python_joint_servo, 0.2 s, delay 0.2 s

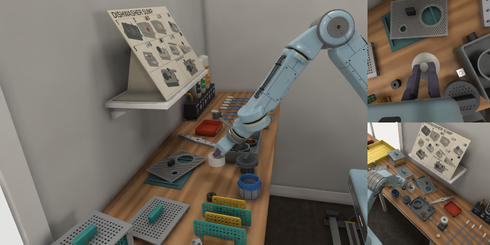R joints 7 31 27 114 -105 35 -77, 625 72 99, 63 -16 -76, -24 -97 0, 16. Torso joints 453. Camera 408 931 572, 34 -86 -37, -94 -33 -9
arm.servo_j([0.125, 0.549, 0.467, 1.995, -1.837, 0.609, -1.345])
arm.gripper.move(0.016)
torso.move(0.453)

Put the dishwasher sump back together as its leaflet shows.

arm.servo_j([0.341, 0.408, 0.473, 2.137, -1.869, 0.436, -1.330])
arm.gripper.move(0.009)
